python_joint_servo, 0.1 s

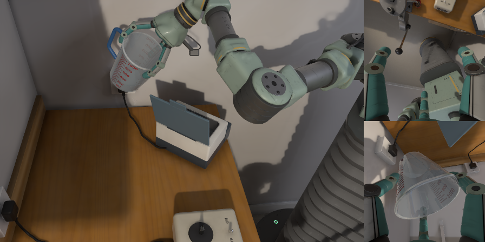R joints 92 12 67 111 83 116 23, 373 -676 325, 43 -54 -73, 90 17 40, 107, tips 0 -63 147, 55 28 146, -54 28 146. L joints 138 6 -90 74 -94 134 -66, 383 -25 503, 0 0 -100, 0 -100 0, 142, tips 0 82 147, 71 -41 147, -71 -41 147. Torso joints 447. Camera 909 -167 786, -61 -40 -69, -61 79 7
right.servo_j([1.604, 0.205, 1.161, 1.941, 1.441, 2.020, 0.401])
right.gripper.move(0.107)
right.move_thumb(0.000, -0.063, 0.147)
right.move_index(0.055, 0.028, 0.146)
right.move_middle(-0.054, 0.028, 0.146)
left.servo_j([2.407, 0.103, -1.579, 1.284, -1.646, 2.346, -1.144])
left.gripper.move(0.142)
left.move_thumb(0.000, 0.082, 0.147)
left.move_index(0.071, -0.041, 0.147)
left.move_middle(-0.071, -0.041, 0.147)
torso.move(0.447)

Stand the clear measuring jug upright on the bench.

right.servo_j([1.569, 0.144, 1.071, 1.840, 1.409, 2.013, 0.711])
right.gripper.move(0.092)
right.move_thumb(0.000, -0.031, 0.143)
right.move_index(0.011, 0.006, 0.136)
right.move_middle(-0.011, 0.006, 0.137)
left.servo_j([2.407, 0.105, -1.579, 1.285, -1.646, 2.346, -1.145])
